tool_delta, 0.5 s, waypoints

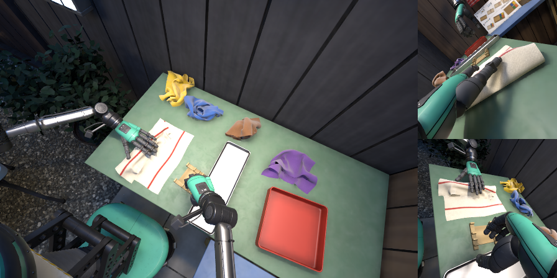R -26 680 112, -17 98 -6, -32 1 95, 42, tips 15 18 125, 21 75 126, 4 75 125, -13 76 121, -28 77 109. L -274 816 340, 29 94 -18, -80 34 48, 46, tips 86 -87 70, 27 -143 97, 4 -154 102, -17 -145 97, -40 -123 85. Base. Camera 1560, 5 90 43, 100 -5 0

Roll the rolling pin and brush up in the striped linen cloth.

R500500500500500500499t500500500i500500500m500500500r500499500l500500500 L500500500500500500529t526531489i500500500m500500500r500500500l500501501 B500500500
